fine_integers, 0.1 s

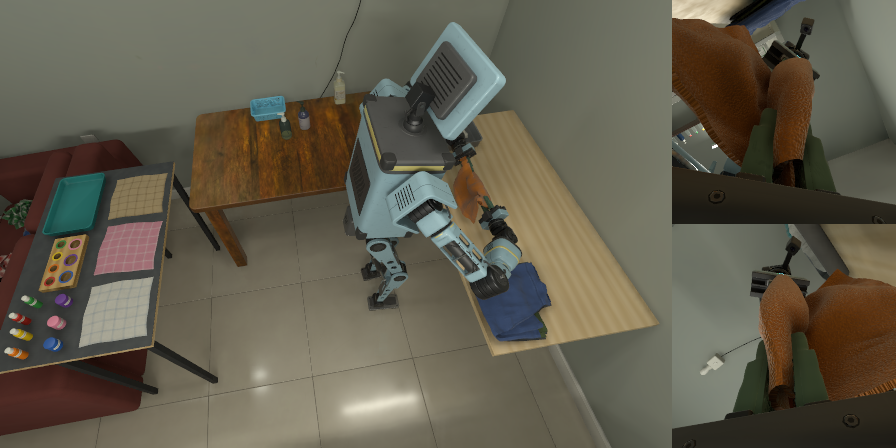R 386 -72 966, -1 100 -4, -44 -4 -90, 14. L 384 105 963, -1 -100 -5, 75 -4 66, 14. Base. Camera -341 -901 2207, 5 55 -83, 99 -15 -4
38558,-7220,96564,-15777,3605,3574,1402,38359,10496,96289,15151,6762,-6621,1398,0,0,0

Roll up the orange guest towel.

38889,-7460,96462,-15503,4909,4792,778,38663,10754,96187,14693,8044,-7830,705,1,-5,0
